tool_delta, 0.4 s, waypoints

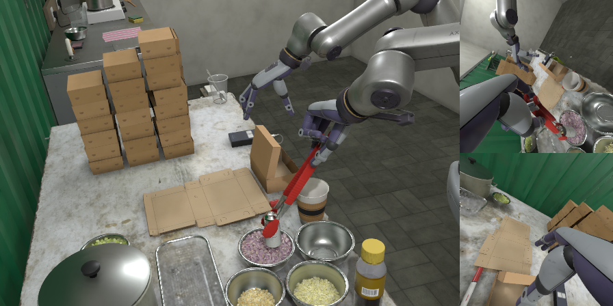R 62 528 1099, 0 100 0, -100 0 8, 106, tips 16 -12 136, 28 115 137, 6 116 138, -18 116 134. L 130 469 757, -41 91 -2, 19 7 -98, 0, tips 15 -35 136, 24 -66 137, 5 -32 79, -11 -28 71. Camera 777, -5 51 86, 100 9 0

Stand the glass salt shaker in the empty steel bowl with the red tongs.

R500500500500500500500 L584503467504501511500t505474490i498524489m500500500r500500500
